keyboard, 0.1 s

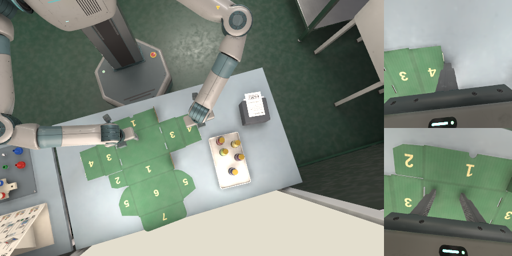R -312 1117 106, 0 100 -1, 94 0 34, 72. L 29 1120 193, 0 100 0, 94 0 34, 0. Base. Camera 1132, 0 99 15, 100 0 0

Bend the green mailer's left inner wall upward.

L> a1 r5
